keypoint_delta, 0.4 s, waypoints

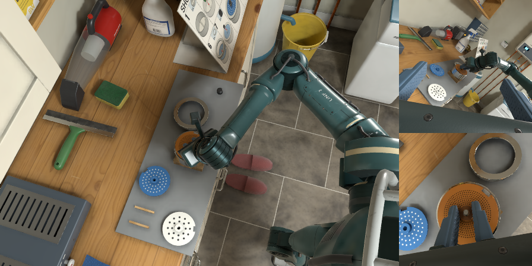R -59 967 398, -33 83 45, 81 0 59, 20. L -93 767 -79, -16 7 98, 89 -42 18, 110. Base. Camera 1064, -3 91 41, 100 4 0

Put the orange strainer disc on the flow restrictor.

R500510500517499511485499488 L500500500
